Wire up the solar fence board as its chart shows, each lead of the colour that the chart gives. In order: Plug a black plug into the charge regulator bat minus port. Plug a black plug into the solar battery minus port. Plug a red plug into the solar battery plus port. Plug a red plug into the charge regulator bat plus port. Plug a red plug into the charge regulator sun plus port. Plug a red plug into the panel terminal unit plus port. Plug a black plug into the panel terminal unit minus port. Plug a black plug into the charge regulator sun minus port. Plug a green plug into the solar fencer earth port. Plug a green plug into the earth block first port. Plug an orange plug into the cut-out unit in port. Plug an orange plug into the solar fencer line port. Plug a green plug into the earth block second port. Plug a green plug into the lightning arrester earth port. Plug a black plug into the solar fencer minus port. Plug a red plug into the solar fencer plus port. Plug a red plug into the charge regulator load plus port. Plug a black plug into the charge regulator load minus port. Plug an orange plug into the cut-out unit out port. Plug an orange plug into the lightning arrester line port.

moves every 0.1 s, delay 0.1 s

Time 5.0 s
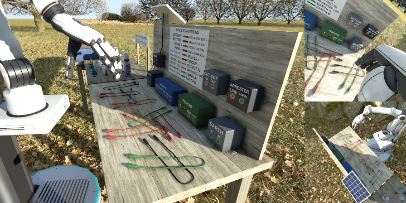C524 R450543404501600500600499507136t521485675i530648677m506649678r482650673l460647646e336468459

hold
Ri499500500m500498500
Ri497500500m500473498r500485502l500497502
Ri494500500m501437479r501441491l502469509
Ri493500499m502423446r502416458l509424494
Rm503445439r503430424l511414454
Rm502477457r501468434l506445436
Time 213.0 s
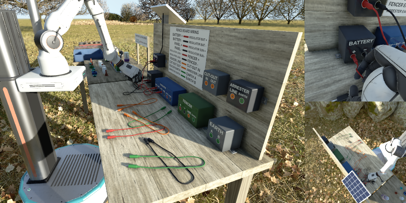C524 R470616603514591540594500465007t524546654i525586656m509561605r486557594l470556584e401464557

R492481488
R493487491i500500499
Ri500499499
hold
hold
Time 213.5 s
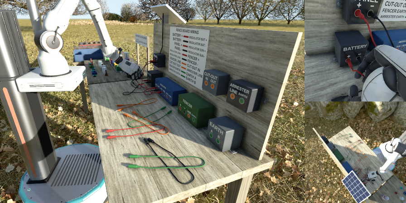C524 R469610600514591540594501465008t524546654i525589657m509562605r486557594l470556584e398459552

Rt500497501i500500499
Rt500492500i499507498
Rt499486502i498514498
Rt495486507i496519506
Rt495491506i496516508
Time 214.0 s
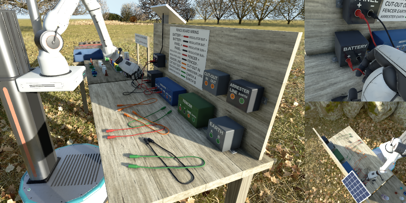C524 R469610600514591539594501465024t524535656i524599656m509562605r486557594l470556584e398459552

Rt496496504i497511508
Rt499498502i500498502
Rt500499501i501494499
R500499499i501493499
R501499498t502500500
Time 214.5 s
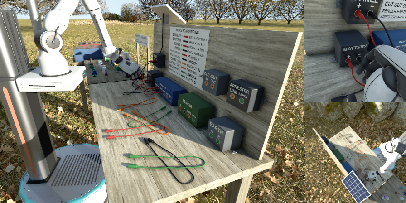C524 R469610600514591539594500465035t520528662i521607664m509562605r486557594l470556584e397459552

R502498497
R502497497
R502497497
R503496497
R503495496
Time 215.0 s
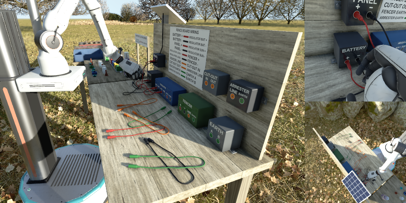C524 R470609598514591539594500465034t521528662i522605664m509562605r486557594l470556584e398458551

R503493496
R502492496
R501490496
R499489496
R498492498
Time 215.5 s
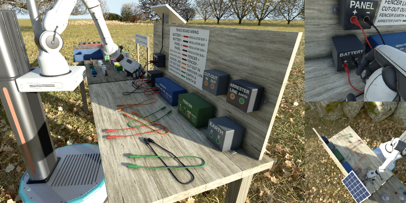C524 R471605597514591540594500465034t522528662i522605664m509562605r486557594l470556584e396456548

hold
R499500499
hold
hold
hold
R498500499500497500500t502504492i502495492
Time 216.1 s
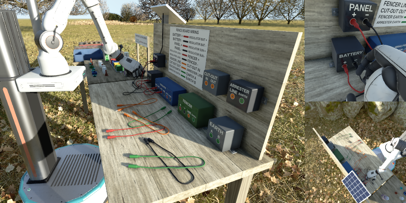C524 R471604597514591539594500465034t522528662i522605664m509562605r486557594l470556584e395455547

R497501499500493500500t502510492i502490492
R496503499500489499500t502511494i502489495
R496505499501486499500t501509498i501490499
R496506500501485500500i501495500
R496507500500485501500t501502500i501495500
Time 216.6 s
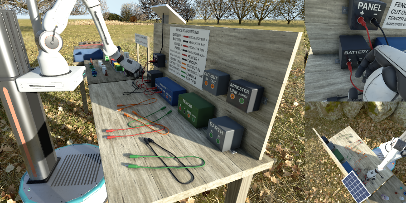C524 R469606597508591541599499483015t524540654i524592657m509562605r486557594l470556584e398456545

R497507501500484500500t500502500
R498507502501484500500i500497500
R498508503501484501500t500503500
R499508503501484501500t501500500i500498499
R499505503501486500500t501505498i501493497m500500497r500500497l500500498
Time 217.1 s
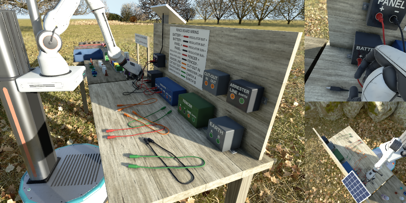C524 R467611599494591541599500513010t524544654i525589657m509562605r486557594l470556584e405458542

R499503502501490500500t500500499i500499500m500501500r499500500l501500500
R500501500501495500500t500505499i500496499m500500498r500500498l500500499
R499500499t499499501i499503501m500500502r500500502l500500501
hold
Rt500498501
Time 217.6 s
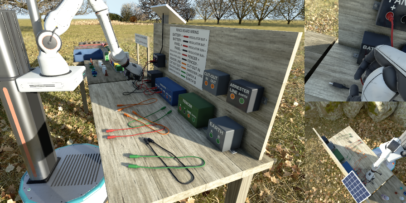C524 R467612600489591541597500526006t524546654i525586656m509561604r486557593l469556584e409461541

R499499501
R496503510
R492509519
R489516524500501500500
R490519523
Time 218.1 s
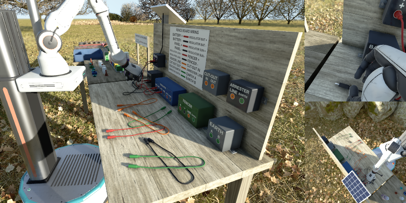C524 R465615606489591541597500525008t524545654i525588656m509562605r486557594l469556584e409463544

R493519515
R498514505
R499509499
R499506498
Rr500500499
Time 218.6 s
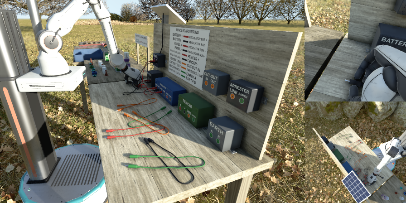C524 R463624611489591541597500525008t525545654i525587656m509562605r486557594l469556584e412469552

Ri500501501
hold
Rt499500501
Rt499503501i500498501
Rt499505501i500496501
hold
Ri500495500
Rt499503500i500495500
